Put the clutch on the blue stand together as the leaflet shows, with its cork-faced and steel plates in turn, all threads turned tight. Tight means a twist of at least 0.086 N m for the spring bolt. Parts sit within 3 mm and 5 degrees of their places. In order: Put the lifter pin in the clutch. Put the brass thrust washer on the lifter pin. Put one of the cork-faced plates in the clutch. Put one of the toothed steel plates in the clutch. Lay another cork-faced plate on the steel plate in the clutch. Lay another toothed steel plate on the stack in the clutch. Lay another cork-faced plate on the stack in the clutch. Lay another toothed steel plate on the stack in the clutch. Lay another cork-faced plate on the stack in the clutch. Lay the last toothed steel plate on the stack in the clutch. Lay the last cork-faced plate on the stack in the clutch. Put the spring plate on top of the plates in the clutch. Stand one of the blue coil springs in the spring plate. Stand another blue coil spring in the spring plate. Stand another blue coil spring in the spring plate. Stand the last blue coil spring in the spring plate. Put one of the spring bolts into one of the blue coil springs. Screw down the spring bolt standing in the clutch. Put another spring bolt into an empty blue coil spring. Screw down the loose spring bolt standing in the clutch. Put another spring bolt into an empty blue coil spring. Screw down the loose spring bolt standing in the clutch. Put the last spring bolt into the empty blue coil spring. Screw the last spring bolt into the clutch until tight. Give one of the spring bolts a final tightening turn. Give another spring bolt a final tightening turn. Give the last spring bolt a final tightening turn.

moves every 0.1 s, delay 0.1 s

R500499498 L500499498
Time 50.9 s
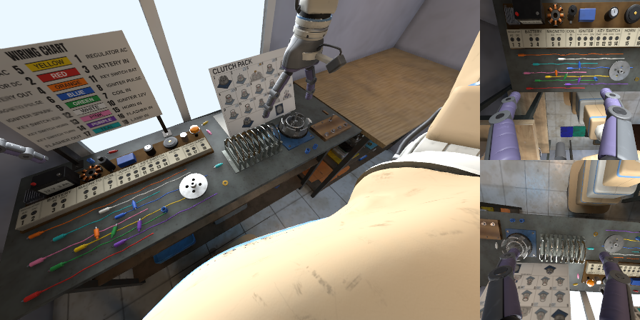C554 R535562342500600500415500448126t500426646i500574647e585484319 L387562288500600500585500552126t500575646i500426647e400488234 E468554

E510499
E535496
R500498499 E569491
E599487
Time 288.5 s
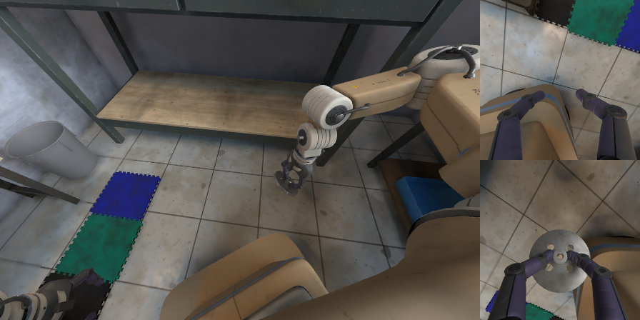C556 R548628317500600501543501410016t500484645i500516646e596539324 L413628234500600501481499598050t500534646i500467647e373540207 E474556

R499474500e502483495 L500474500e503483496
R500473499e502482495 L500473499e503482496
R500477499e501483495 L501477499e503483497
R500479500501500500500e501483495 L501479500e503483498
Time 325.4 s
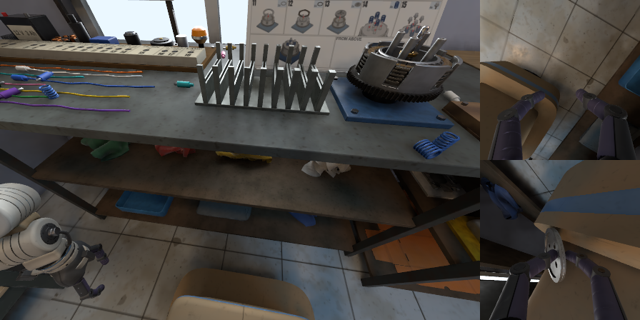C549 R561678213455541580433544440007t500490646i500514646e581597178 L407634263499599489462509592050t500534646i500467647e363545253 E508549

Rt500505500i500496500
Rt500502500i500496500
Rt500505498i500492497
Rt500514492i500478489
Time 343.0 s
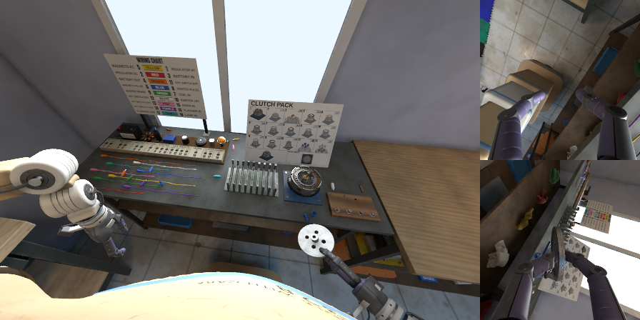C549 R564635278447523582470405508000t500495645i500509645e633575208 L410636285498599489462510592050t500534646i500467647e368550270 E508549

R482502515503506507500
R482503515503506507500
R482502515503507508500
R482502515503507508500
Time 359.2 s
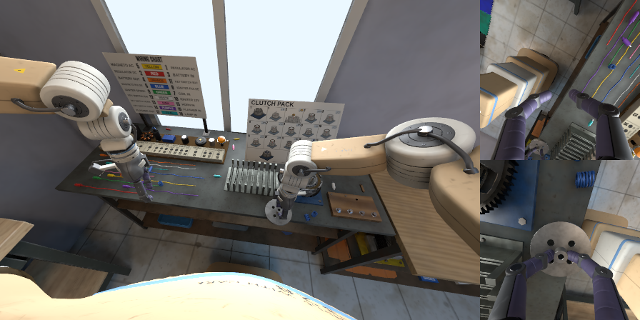C549 R542649316500600500503500400017t500484646i500518646e579545295 L434606312498599489462510592027t500522646i500478647e391516297 E508549

R501492498t500506498i500490497
R501494498t500507498i500489497
Rt500509497i500487496
Rt500511496i500484494
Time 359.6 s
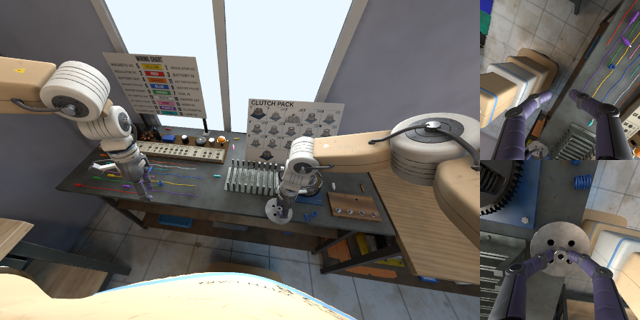C549 R542647316500600500503500400018t500484646i500518646e580544295 L434606312498599489462510592027t500522646i500478647e391516297 E508549

Rt500512495i500482493
R501497499t500514494i500479491
R501489499t500515493i500478490
R501480499i500477490
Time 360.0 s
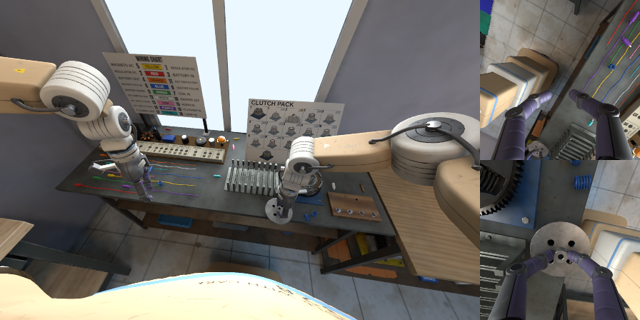C549 R542647316500600500503500400017t500484646i500518646e580543295 L434606312498599489462510592027t500522646i500478647e391516297 E508549

R501475499
R501474498
R500474498
R501474499
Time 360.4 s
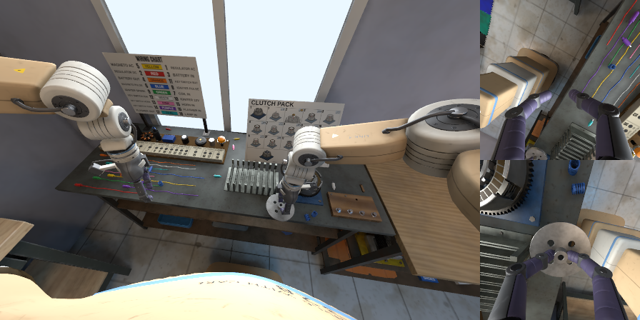C549 R542637316500600500503500400016t500485645i500518646e583536295 L434606312498599489462510592027t500522646i500478647e391516297 E508549

R501473499
R501474499
R502475499
R503476500
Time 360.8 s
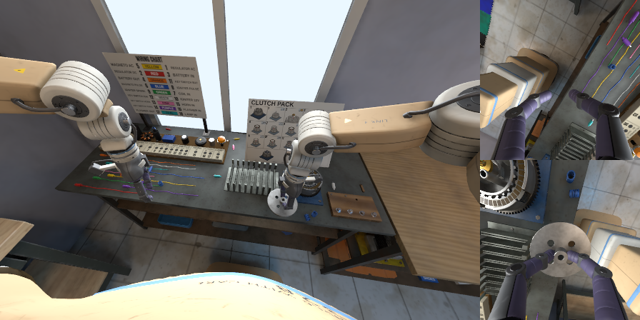C549 R542626316500600500503500400016t500485645i500518646e585529294 L434606312498599489462510592027t500522646i500478647e391516297 E508549

R505481503
R509485506500501500500
R513490510500502500500
R516495513500503500500e502496499
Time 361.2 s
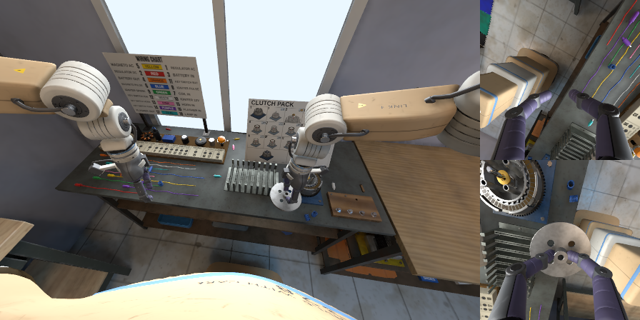C549 R545619319500600500502500400016t500485645i500518646e587525293 L434606312498599489462510592027t500522646i500478647e391516297 E508549

R518497515500503500500e503497499
R519498515500503500500e504499499
R520499515500503500500
R519499516501502500500
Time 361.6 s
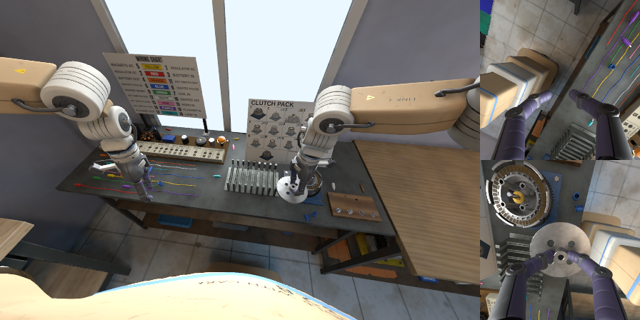C549 R552618325500600499497499400016t500485645i500518646e589524293 L434606312498599489462510592027t500522646i500478647e391516297 E508549

R519499516501502500500
R519498516501503500500
R519498515500503500500
R519499515500503500500
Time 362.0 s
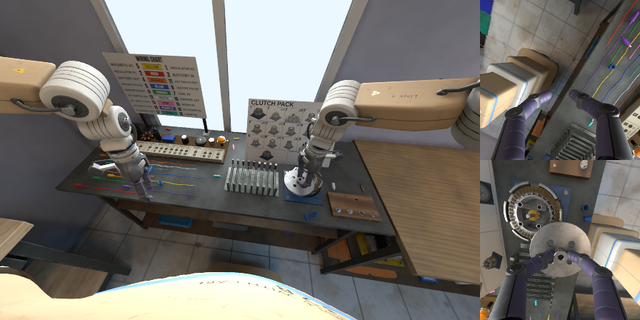C549 R559618332499600500494500400016t500485645i500518646e590525293 L433606312498599489462510592027t500522646i500478647e391516297 E508549

R519499515501503500500
R519499515501503499500
R519499515501503499500
R518499514
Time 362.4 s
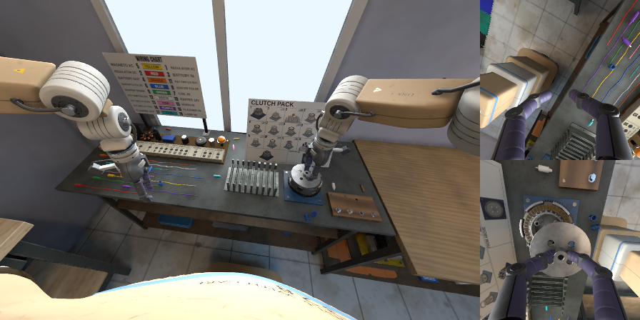C549 R568619340500600500489500401016t500485645i500518646e587527293 L433606311498599489462510592027t500522646i500478647e391516297 E508549

R515500512500502500500
R511501508
R505501503501501500500
hold
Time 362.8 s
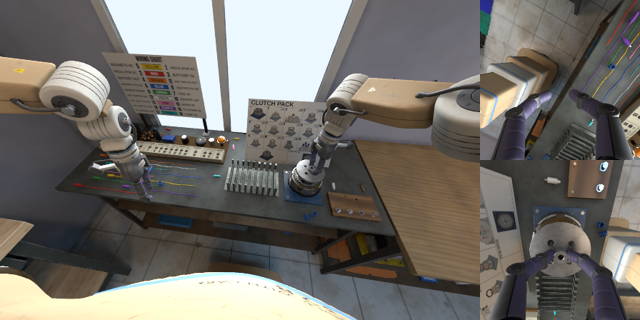C549 R573619345500600499487499401016t500485645i500518646e585529294 L433606311498599489462510592027t500522646i500478647e391516297 E508549

hold
hold
hold
hold
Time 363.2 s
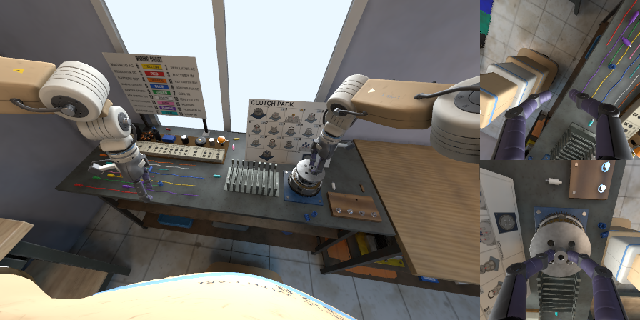C549 R573620346500600500486500401016t500485645i500518646e585529294 L433606311498599489462510592027t500522646i500478647e391516297 E508549

R501498497
hold
hold
R500499497
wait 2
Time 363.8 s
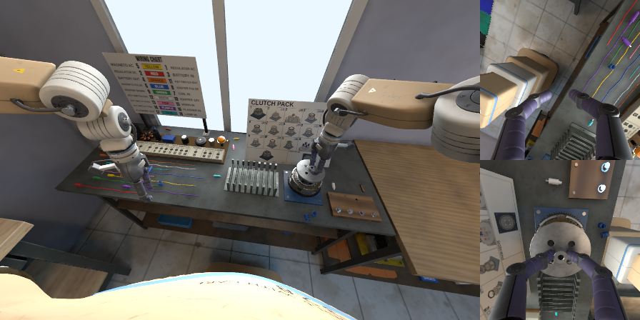C549 R573620345500600500486500401016t500485645i500518646e585529294 L433606311498599489462510592027t500522646i500478647e391516297 E508549

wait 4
R501499498500498500500
R502500498500497500500
R502502498
R501504498
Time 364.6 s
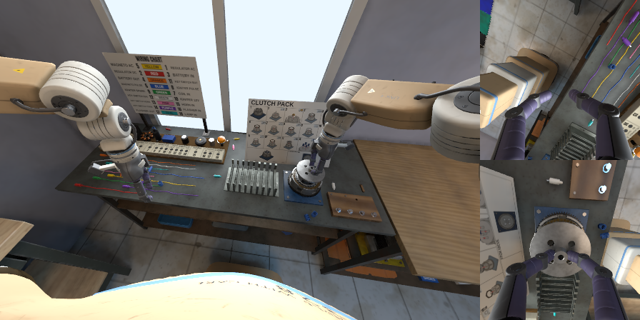C549 R574620345500600500489500401016t500485645i500518646e585530294 L433606311498599489462510592027t500522646i500478647e391516297 E508549

R500508498
R500511498
R501513497
R501513497
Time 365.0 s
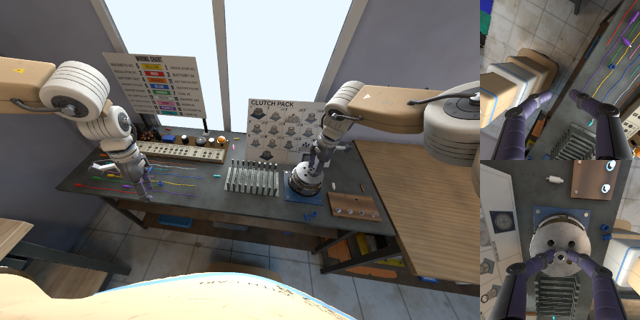C549 R573624346500600500489500401016t500485645i500518646e584532294 L433606311498599489462510592027t500522646i500478647e391516297 E508549

R501513498
R501512498
R501507497
hold
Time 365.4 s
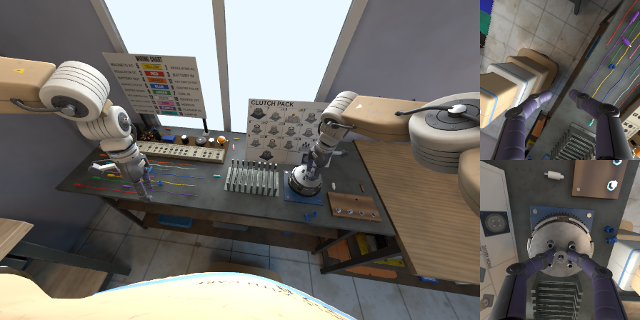C549 R574631345500600500489500401016t500485645i500518646e583537295 L433606311498599489462510592027t500522646i500478647e391516297 E508549

hold
hold
hold
Rt500507498i500488496
Rt500499500i500499500
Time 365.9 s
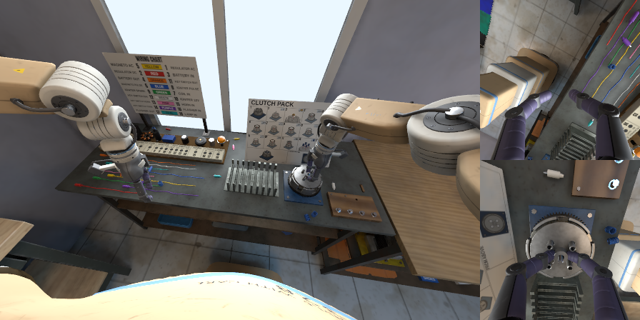C549 R574631345500600500489500401017t500484646i500518646e583537295 L433606311498599489462510592027t500522646i500478647e391516297 E508549

Rt500498500i500502500
Rt500496500i500504500
Ri500504500
hold
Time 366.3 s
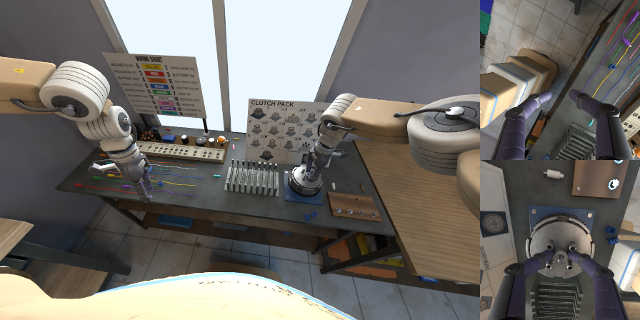C549 R574631345500600500489500401024t500480646i500521646e583537295 L433606311498599489462510592027t500522646i500478647e391516297 E508549

Rt500498500i500501500
Rt500498500
R501492498t500498500
R501481498
R502476490500495500500
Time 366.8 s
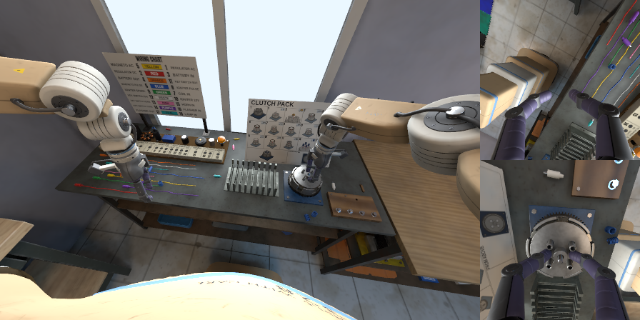C549 R573629346500600500489500401028t500478646i500522647e584534295 L433606311498599489462510592027t500522646i500478647e391516297 E508549

R504481475500485500500e529482492
R505490460500475500500e540483488
R506501448499467500500
R506510445499462500500
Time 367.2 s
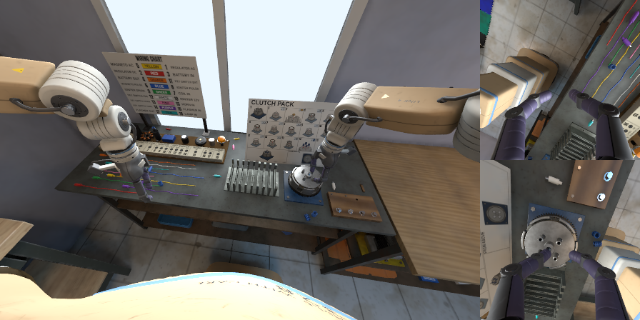C549 R575623334500600501515501401028t500477646i500522646e600526290 L434606311498599489462510592027t500522646i500478647e391516297 E508549

R506515450499461500500
R504522462499470501500
R503533472499484501500
R502536483e504529500
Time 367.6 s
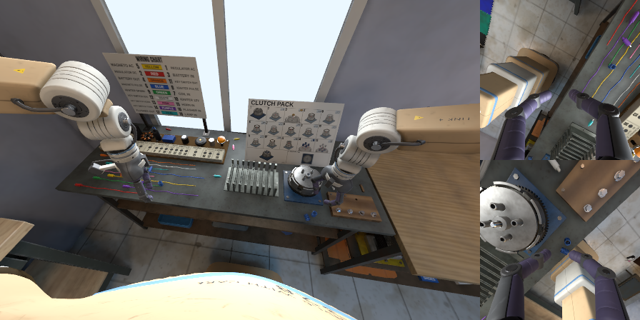C549 R577631316500600501559501419028t500477646i500522646e609529286 L433606312498599489462510592027t500522646i500478647e391516297 E508549

R501529492e501528501
R500518497
hold
R500500498
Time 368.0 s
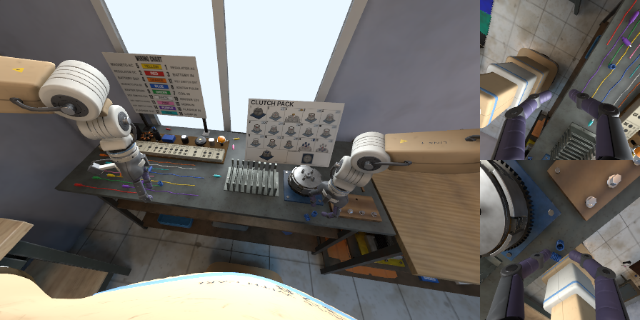C549 R577642313500600500561500420028t500477646i500522646e609537286 L433606312498599489462510592027t500522646i500478647e391516297 E508549

hold
hold
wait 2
R500499500
R500499501
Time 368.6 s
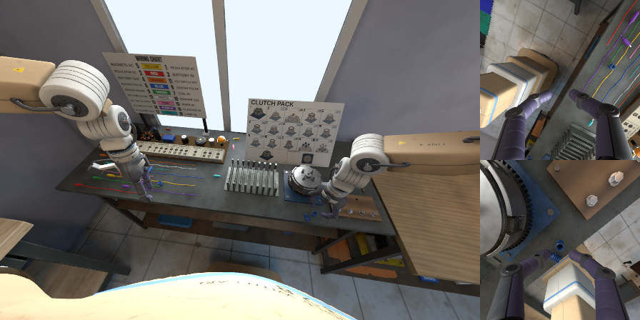C549 R577642313500600500560500420028t500477646i500522646e609537286 L433606312498599489462510592027t500522646i500478647e391516297 E508549

hold
hold
hold
R500507498e499511500
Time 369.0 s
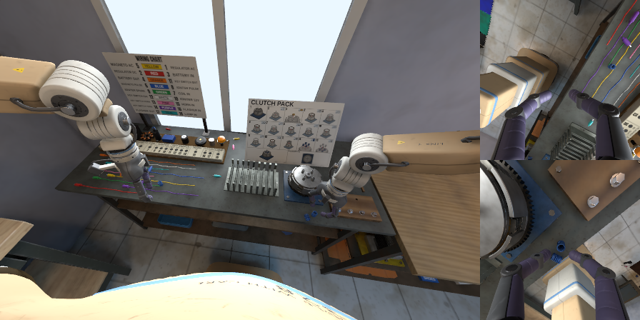C549 R577642314500600500560500420028t500477646i500522646e609537286 L433606312498599489462510592027t500522646i500478647e391516297 E508549

R500516498e498520500
R501520498
R500517498t500505500i500495500
R500510498
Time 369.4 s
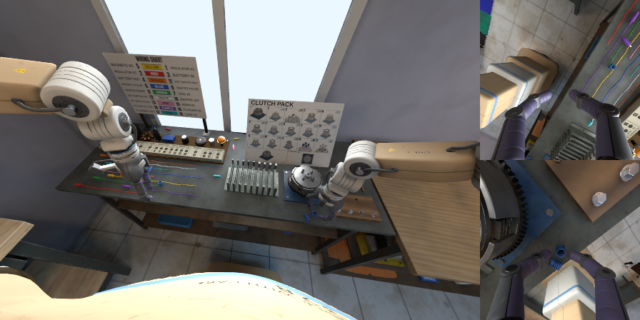C549 R577650313500600500560500420027t500478646i500522646e608544286 L433606312498599489462510592027t500522646i500478647e391516297 E508549

Rt500505500i500495500
R500499499t500505500i500495500
Rt500505500i500495500
Rt500505500i500495500
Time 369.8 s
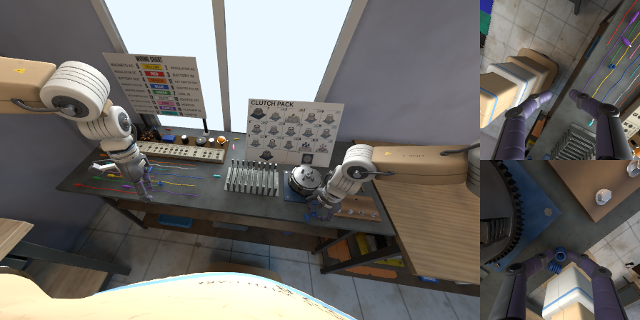C549 R577651313500600500560500420015t500484646i500516647e608545286 L433606312498599489462510592027t500522646i500478647e391516297 E508549

Rt500502499i500496499
Rt500505497i500491496
Rt500508496i500486494
Ri500488494
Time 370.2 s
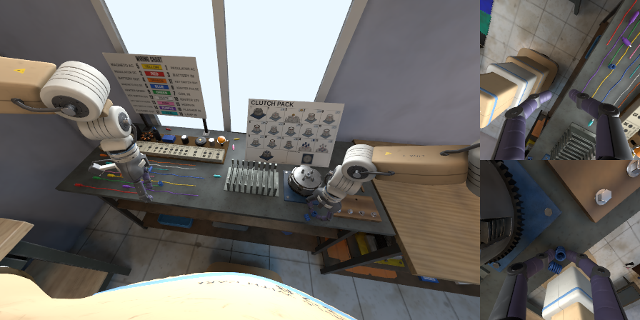C549 R577651313500600500560500420012t500485646i500515646e608545286 L433606312498599489462510592027t500522646i500478647e391516297 E508549

R500498499t500509497i500488496
R500495499
R501491499
R501490499i500487495
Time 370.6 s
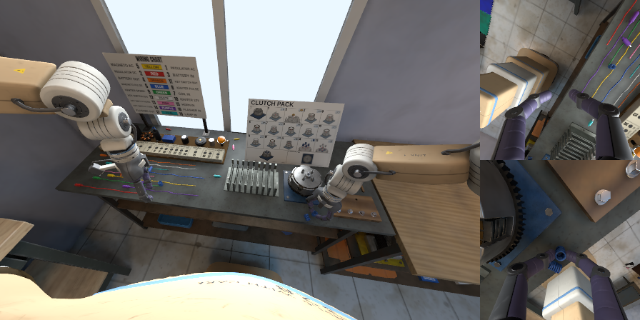C549 R577650313500600500561500420012t500486646i500515646e608545286 L433606312498599489462510592027t500522646i500478647e391516297 E508549

R500488499
R500479501
R499470505
R494465517
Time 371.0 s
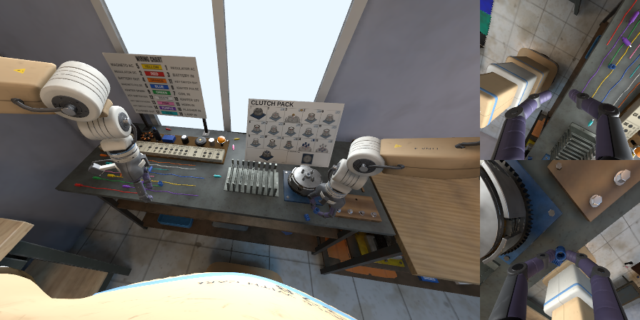C549 R577641315500600500560501420012t500486646i500515646e610539286 L433606312498599489462510592027t500522646i500478647e391516297 E508549

R489463532
R486463542
R486465544
R486467542
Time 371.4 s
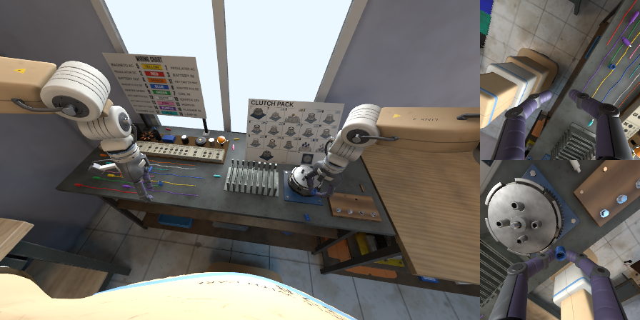C549 R572628329499600500560500420012t500486646i500515646e603532289 L433606312498599489462510592027t500522646i500478647e391516297 E508549

R489474535
R493491521
R497506509
R500508501
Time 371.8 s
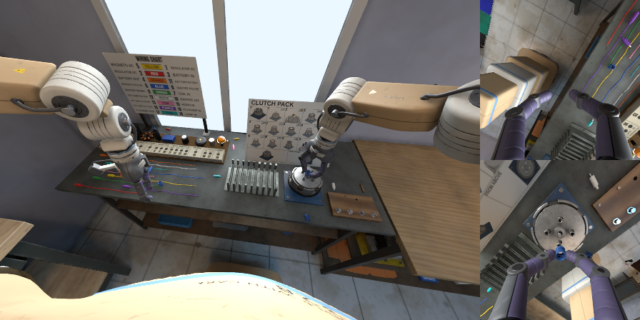C549 R568622342500600499560500420012t500486646i500515646e586530294 L434606311498599489462510592027t500522646i500478647e391516297 E508549

hold
hold
R501499498
hold
hold
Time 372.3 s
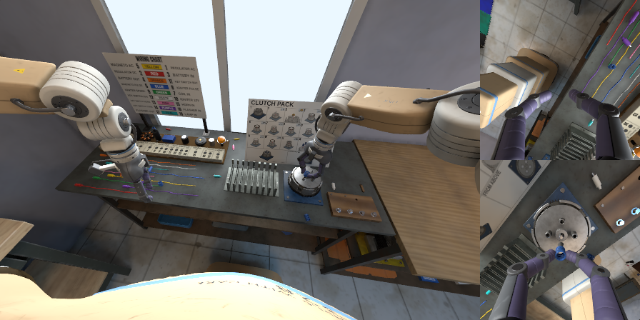C549 R568623342500600500560500420012t500486646i500515646e586531294 L433606311498599489462510592027t500522646i500478647e391516297 E508549

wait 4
R501501497
R501504497
R500506498
R500508498
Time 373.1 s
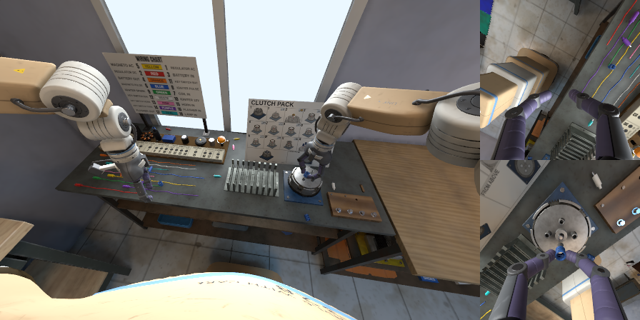C549 R568624342500600500560500420012t500486646i500515646e586532294 L433606311498599489462510592027t500522646i500478647e391516297 E508549

R501509498
R501510498
R501509498
hold
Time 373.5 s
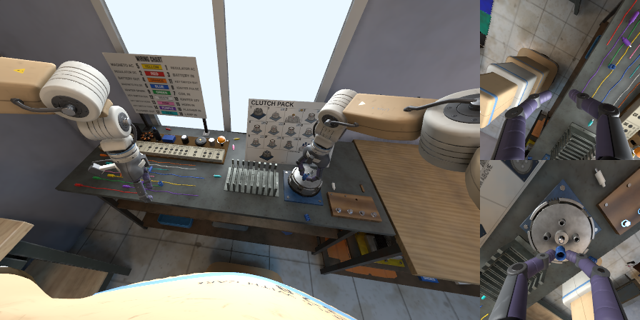C549 R568629342500600500560500420012t500486646i500515646e585535294 L433606311498599489462510592027t500522646i500478647e391516297 E508549

R501501498
hold
hold
hold
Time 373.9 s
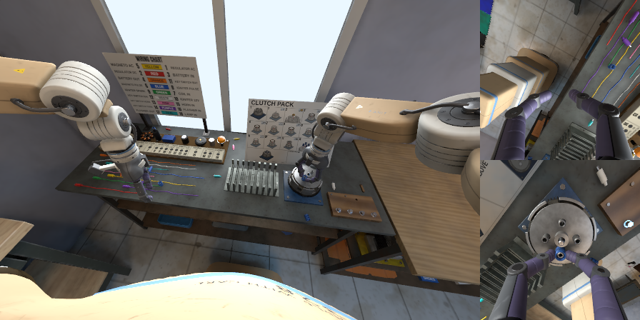C549 R568630342500600500560500420012t500486646i500515646e585536294 L433606312498599489462510592027t500522646i500478647e391516297 E508549

hold
hold
R501499497
hold
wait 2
